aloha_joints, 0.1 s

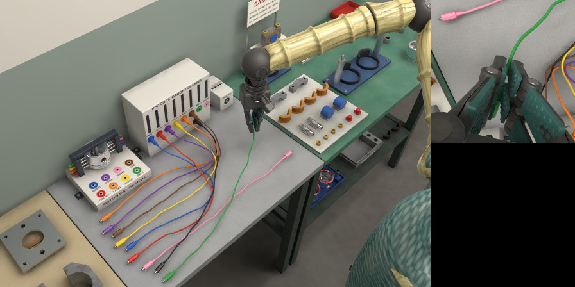R joints 133 44 54 113 -63 -77 94, 663 -192 144, -1 0 -100, 62 78 -1, 6. Torso joints 471. Camera 131 654 1174, 41 -52 -75, -78 -63 0
[2.321, 0.767, 0.941, 1.966, -1.103, -1.344, 1.643, 0.05, 0.471]

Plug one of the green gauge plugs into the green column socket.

[2.224, 0.708, 0.993, 1.821, -1.124, -1.357, 1.286, 0.04, 0.472]
